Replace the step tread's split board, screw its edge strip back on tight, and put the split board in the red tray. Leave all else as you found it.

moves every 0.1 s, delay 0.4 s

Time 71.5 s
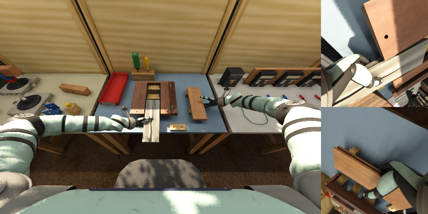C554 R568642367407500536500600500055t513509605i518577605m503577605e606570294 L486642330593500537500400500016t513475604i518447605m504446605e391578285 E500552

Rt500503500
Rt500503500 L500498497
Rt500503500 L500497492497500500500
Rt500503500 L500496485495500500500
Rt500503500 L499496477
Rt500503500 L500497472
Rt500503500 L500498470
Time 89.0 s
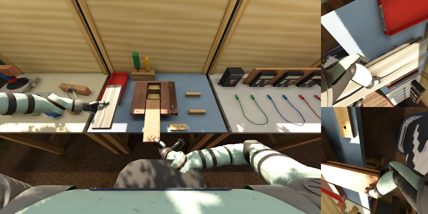C554 R491643300429500570500600500031t512518604i517562605m504560605e590607274 L429615337593502537500400505015t512474604i519447605m502446606e376535274 E500552

Rt500499500i500495500m499500500
Rt500499500i500495500
Rt501507499i500496499m500497499
Rt502520494i500489495m501492497 Lt506472488
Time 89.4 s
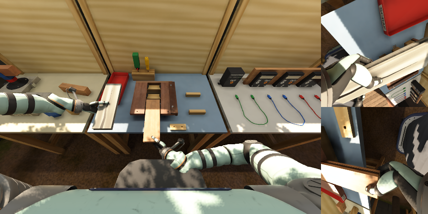C554 R491643300429500570500600500021t513522605i517556605m504554605e590607274 L429615337593502537500400505015t512475604i522449605m503446606e376535274 E500552

Rt503530488i499482492m501489496
Rt504531486i499480491m500488495
Rm500488495
hold
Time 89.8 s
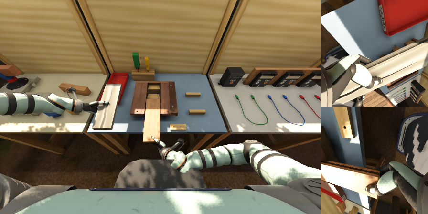C554 R491644300429501570500600500018t513523605i517552606m503553605e590607274 L429615337593502537500400505015t512475604i522449605m503446606e376535274 E500552

Li495521490
hold
hold
hold
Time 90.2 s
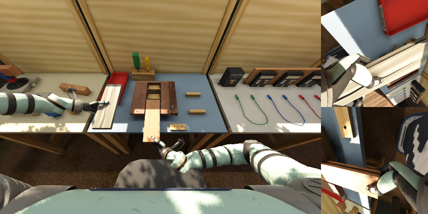C554 R491643301429500570501600500015t512525604i515552605m503553605e590607274 L429615337593502537500400505015t513475604i522449605m503446605e376535274 E500552

R501496501 Lm502509496
R501494503
R501494509 Lt501472487
R501496514
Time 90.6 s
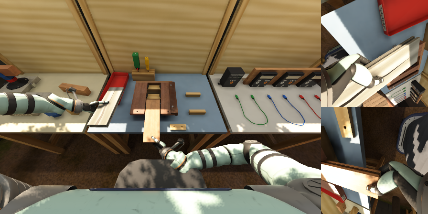C554 R491643300429500570501600500015t512525604i515552605m503553605e590607274 L429615337593502537500400505014t515475604i516448605m502449605e376535274 E500552

R501498513
R501498510 Lt500472488
R501497508
R501496508
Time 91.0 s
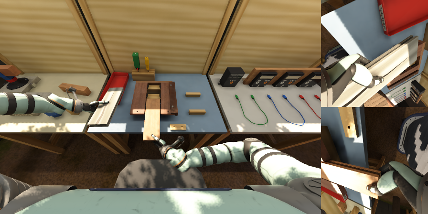C554 R491642304429501570501600500015t512525604i515552605m503553605e590606276 L429615337593502537500400505014t516475604i516448605m504449605e376535274 E500552

R501497512
R501498517
R501499525t503530486i502480491
R501500530
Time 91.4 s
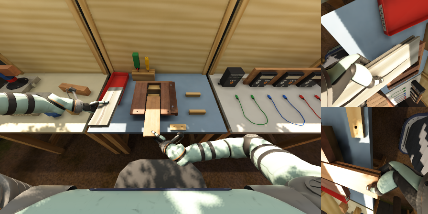C554 R491642308429501570501600500015t512525604i514552605m503552605e590604279 L429615337593502537500400505015t515475604i516448605m504448605e376535274 E500552

R501499531 Lt500472488
R501499527i498481492
R501500519
R501500511
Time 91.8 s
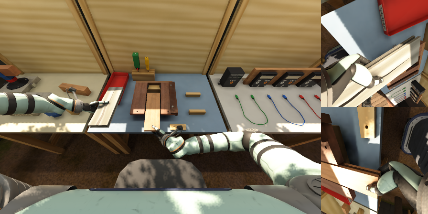C554 R491642318429501570501600500015t512525604i518552605m503552605e590601284 L429615337593502537500400505015t514475604i516448605m504448605e376535274 E500552

R501499508
R501499507
R501498506
R501497505
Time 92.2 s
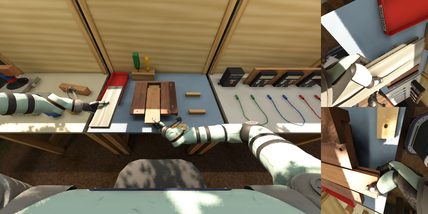C554 R490642328429500570500600500015t513524604i520551605m503551605e588596289 L429615337593502537500400504015t513475604i516448605m504447605e376535274 E500552

R501497505
R501497506
R501498511
R501498515
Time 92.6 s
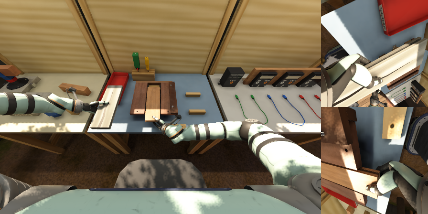C554 R490642331429500570500600500015t513524604i520551605m503551605e588594291 L429615337593502537500400505015t512475604i517448605m504447605e376535274 E500552

R501498516
R501498515
R501498513
R501498510
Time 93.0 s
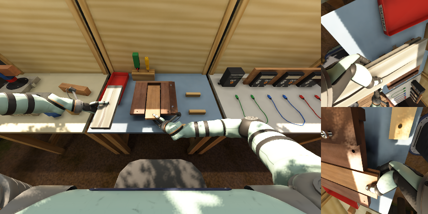C554 R490641335429501570500600499015t513524604i520551605m503552605e587593293 L429615337593502537500400505015t512475604i517448605m504447605e376535274 E500552

R501498507
R501498506
R502498505501500500500
Rt504531486m501489495
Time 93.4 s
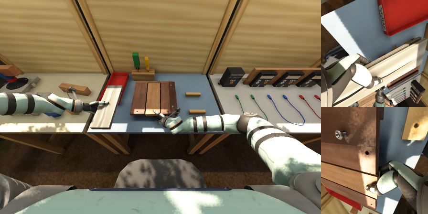C554 R490641342429501570500600499015t513524604i520551605m503552605e585590295 L429615337593502537500400505015t512475604i517448605m504447605e376535273 E500552

hold
hold
R501499500500500500500
hold
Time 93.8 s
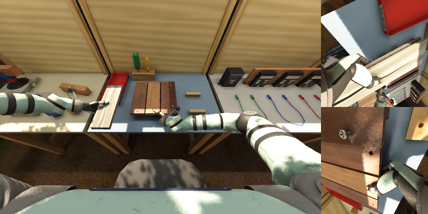C554 R490641344429500570500600499015t512524604i520551605m503552605e585589297 L429615337593502537500400504015t512475604i517448605m504447605e376535275 E500552

hold
hold
R501498499500500500500
hold
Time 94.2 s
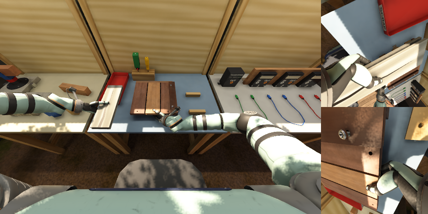C554 R490641343428500570500600499015t513524604i521551605m504552605e585589297 L429615338593502537500400504015t512475604i517448605m504447605e376535274 E500552

Rt505531486
hold
R501498499
Lt504472488m500511496
hold
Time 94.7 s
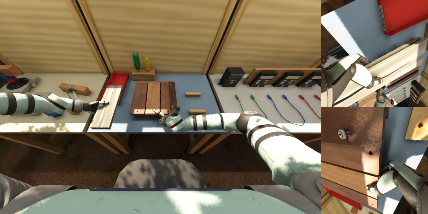C554 R490641343428501570499600498015t513524604i521551605m504552605e585589296 L429615337593502537500400505015t512475604i517448605m504447605e376535274 E500552

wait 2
R501498500t502518494i497489496m500493497
R502498503501500500500t500502500i500499500m500499500
R502498505502501499500t500499500i500501500m500501500
Rt501499500i501501500m500501500
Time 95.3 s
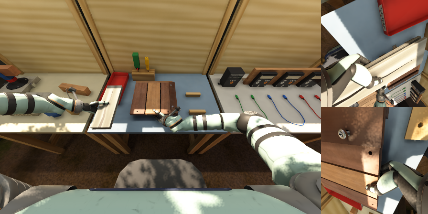C554 R490641343428501570500600499015t514524604i521551605m504552605e585589296 L429615337593502537500400505015t512475604i517448605m504447605e376535274 E500552

R501499501500500500500t501498500i501501500m500502500
R501499499t501498500i501502500m500502500
Rt500493500i500508500m500507500
Rt500489500i499516500m500512500
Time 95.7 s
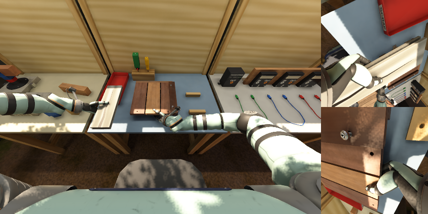C554 R490641344429500570500600500018t513523605i521553606m504553606e585589297 L429615337593502537500400504015t512475604i517448605m504447605e376535274 E500552

Rt499485500i497520499m500516500
Rt499484500i497518500m500517500
Ri498510500
hold
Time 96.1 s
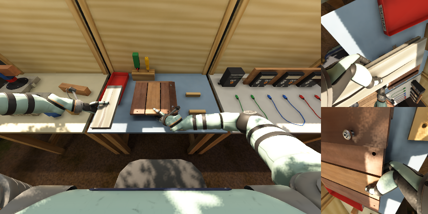C554 R490641344429500570500600500024t514520605i521556605m504557605e585589297 L429615337593502537500400505015t512475604i517448605m504447605e376535273 E500552

Rt500498500
hold
hold
R501498499
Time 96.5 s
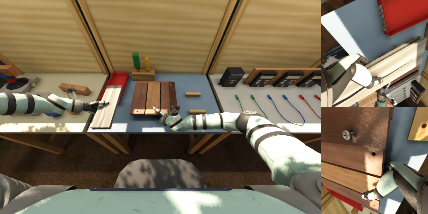C554 R490641344429500570500600500062t512502605i518578606m504576606e585589297 L429615337593502537500400505015t512475604i517448605m504447605e376535274 E500552

R505498492
R514498478
R522498467
R525497463
R522493469497504504500
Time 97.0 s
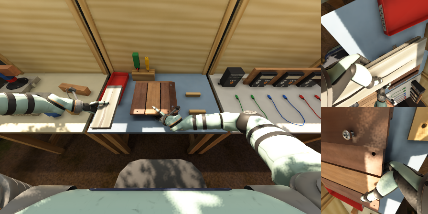C554 R491641344429500570500600500065t512500605i518578606m504578606e585589297 L429615337593502537500400505015t512475604i517448605m504447605e376535273 E500552

R516485481490511510500
R511478492485516514500
R509475497483519516500
R508473499482520517500
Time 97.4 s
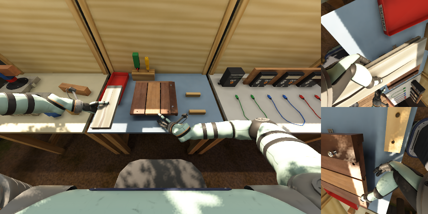C554 R499641330429501571500600499065t512500605i518578606m504578606e594591290 L429615337593502537500400504015t512475604i517448605m504447605e376535274 E500552

R509473500482520517500
R509475502482520516500
R509477504482520517500
R508479508481520516500
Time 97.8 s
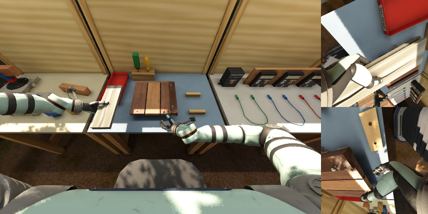C554 R505632328449506586476595479065t512500605i518578606m504578606e601592284 L429615337593502537500400505015t512475604i517448605m504447605e376535274 E500552

R509482512480519515500
R509485516479518515500
R509488520478518514500
R509491523477517513500
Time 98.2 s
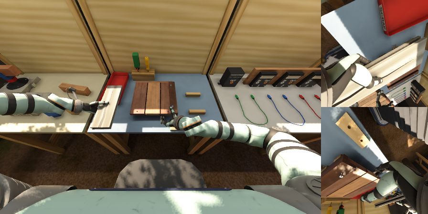C554 R509622330473522594446577466065t512500605i518578606m504578606e602593282 L429615337593502537500400504015t512475604i517448605m504447605e376535274 E500552

R510494526477517513500e497489512
R510496528477517513500e495491511
R509498528477517514500
R508500530476516512500
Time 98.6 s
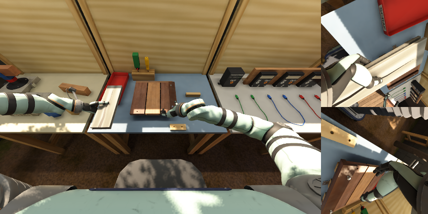C554 R513618337491549586422550463065t512500605i518578606m504578606e602589285 L429615337593502537500400505015t512475604i517448605m504447605e376535274 E500552

R508504533474515507500
R507505534472514504500
R506507535472513504500
R506508534473513504500
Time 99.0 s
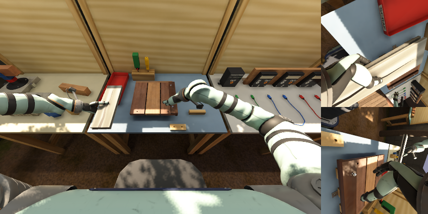C554 R517618350498576564406521473065t512500605i518578606m504578606e601585290 L429615337593502537500400505015t512475604i517448605m504447605e376535274 E500552

R506508531475512503500
R505507527478511502500
R503504514487507501500
hold
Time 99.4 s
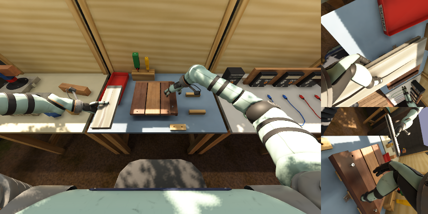C554 R520622364502596527401505488065t512500605i518578606m504578606e590578300 L429615337593502537500400505015t512475604i517448605m504447605e376535273 E500552

R503499498
hold
R502501498t500501500i499498500m500498500
R501509498t500503500i499496500m500495500
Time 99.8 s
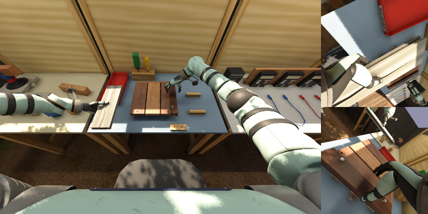C554 R521625373500600500400500500065t512500605i518578606m504578606e573572308 L429615337593502537500400505015t512475604i517448605m504447605e376535273 E500552

R501517497500500501500
R501521496t500503500i500496500m500495500
R502520496t500503500i500496500m500495500
R502512496500499500500t500503500i500496500m500495500
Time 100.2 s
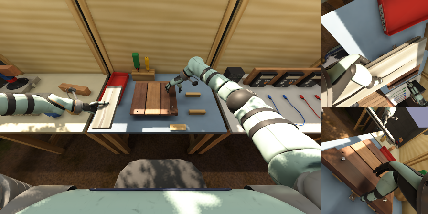C554 R521626373501600501400501500064t512501605i518577606m504577606e572573309 L429615337593502537500400504015t512475604i517448605m504447605e375535273 E500552

Rt500503500i500496500m500495500
Rt500503500i500496500m500495500
Rt500503500i500496500m500499500
Rt500503500i500495500
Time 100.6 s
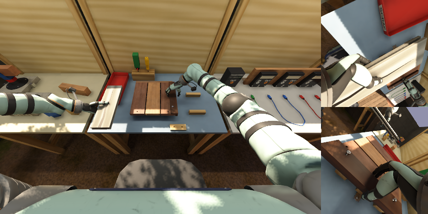C554 R522635372500600500400500500054t513504605i517572606m504570606e570576307 L429615337593502537500400505015t512475604i517448605m504447605e376535273 E500552

Rt500504500i500495500m500501500
Ri501500500 Lt505472487i500521490m499510495
Rt500504500i500501500
Rt500504500
Rt500504500 Li498519492m501508497
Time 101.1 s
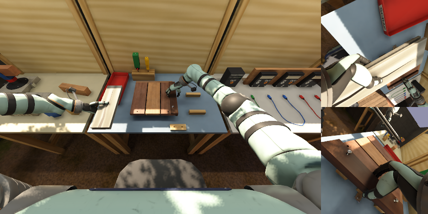C554 R522635372500600500400500499047t513508605i517568606m504568605e569577308 L429615337593502537500400505015t512475604i517448605m504447605e376535273 E500552

Rt500505499i500495499m500497499
Rt501517497i500487498m500493499 Li496517493
Rt502528492i500479495m500489497 Li493513495m501512496
Rt503531491i499478495m500490498
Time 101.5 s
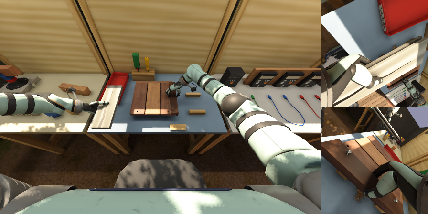C554 R522635372500600500400500499044t513511605i518567606m504569605e569577308 L429615337593502537500400505015t513475604i520448605m502447605e376535273 E500552

Rt503532490i499477494m500488497 Lt505474488i495518492m501514494
Lt503476489i497523490
R501496499i500477494
R502483499 Lt501476490i499525489m502511496
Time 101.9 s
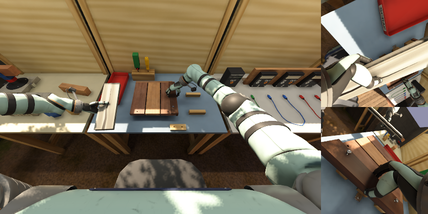C554 R522635372500600500400500499040t513514604i518566605m503567605e569577307 L429615337593502537500400505015t512474604i522447605m502444606e376535273 E500552

R502470498501501500500
R499468494501505500500
R495474490500511500500 Li496521491m501511495
R489485485500517500500 Lt503473488i495518492m501512495
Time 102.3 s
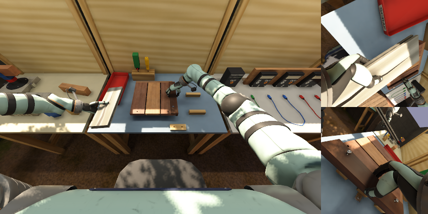C554 R522635372500600500400500499039t513514605i517566605m503566605e569577308 L429615337593502537500400505014t515472603i516445606m501446606e376535273 E500552

R485495481500522501500
R483499480500524501500 Li498521491
R482499480500524501500 Li499523490
R481498479499524501500
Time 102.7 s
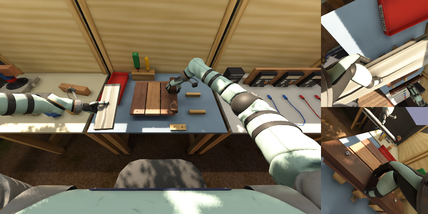C554 R520624370501600501400500508039t513514605i518565605m503566605e578575306 L429615337593502537500400505015t512474604i521448605m502445606e376535273 E500552

R482499479499525501500
R482499480500525501500 Lt502473488i496520491
R482498480500524500500 Li495518492m501512495
R482498480500524500500 Li497520491
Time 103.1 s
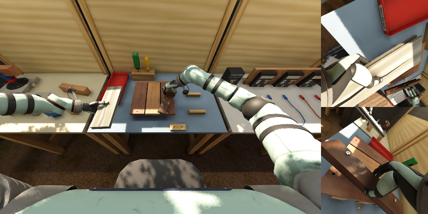C554 R513623362501600501409500541039t512514605i518565605m503566605e587576303 L429615337593502537500400505015t513474604i517446605m502446606e376535273 E500552

R483499480500525501500 Li500523490
R483499480500525501500
R482499480500525500500 Li497521491
R482498481500525500500
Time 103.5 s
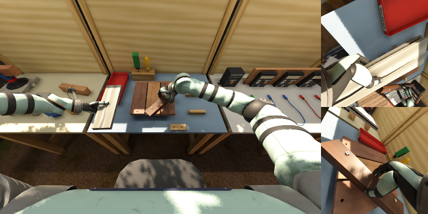C554 R504624354501600501430500571039t512514605i518565605m503566605e586578302 L429615337593502537500400505015t512474604i517446605m502446606e376535273 E500552

R482499481500525500500
R483501482500524500500
R486505484500521500500
R492514491500512500500
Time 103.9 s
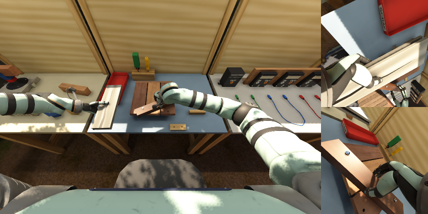C554 R496624346500600501461500592039t512514605i518565605m503566605e577584302 L429615337593502537500400505015t512474604i519447605m502446606e376535273 E500552

R498519497500504500500
R501513499
hold
hold
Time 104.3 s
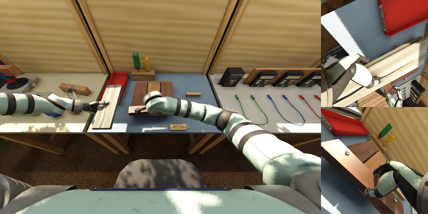C554 R489626339501600501496499600039t512514605i518565605m503566605e564591300 L429615337593502537500400505015t512474604i519447605m502446606e376535273 E500552

hold
hold
hold
R501499502499501501500
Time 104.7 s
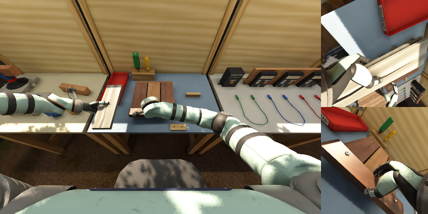C554 R488632338501600501499499600039t513514605i518565605m503566605e562593298 L429615337593502537500400505015t512474604i519447605m502446606e376535273 E500552

R501501504498502502500e499496504
R501501503
R502501500
R501500498
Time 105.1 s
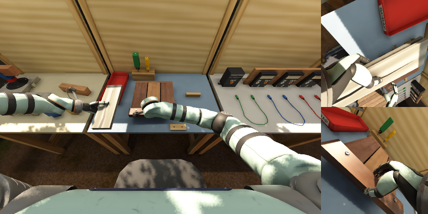C554 R488632338501600501499499600039t513514605i518565605m503566605e562593298 L429615337593502537500400505015t512474604i519447605m502446606e376535273 E500552

R501500498
hold
R501499499
R501499499
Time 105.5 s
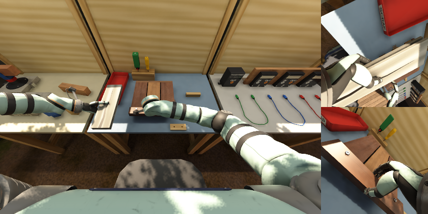C554 R488633340499600499501501600039t513514605i518565605m503566605e562592299 L429615337593502537500400505015t512474604i519447605m502446606e376534273 E500552

R501499499
Lt504474489i498522490m502513494
R501499499
hold
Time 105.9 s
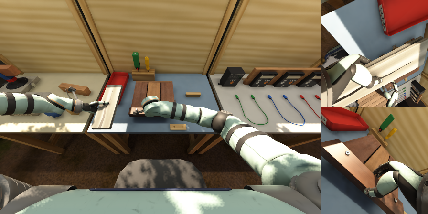C554 R488633340499600499501501600039t513514605i518565605m503566605e562592299 L429615337593502537500400505015t512474604i519447605m502446606e376534273 E500552

R501499498 Li502524489
Lm500510496
R502499499 Lt500473488m500509496
R502500499 Li499522490
